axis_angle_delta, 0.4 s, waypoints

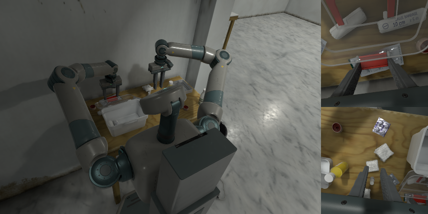R 518 -249 167, 0 0 -100, 1 100 0, 31. L 698 0 27, 17 -1 -99, 2 100 0, 70. Base. Camera -324 303 903, 61 -43 -67, -51 -86 9

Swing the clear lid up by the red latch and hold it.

right position: 0.0 0.0 0.0
left position: 0.0 0.0 0.0; rotation: 0.21 0.29 0.93 0.3; gripper: 6.7
base: 0.0 0.0 0.0
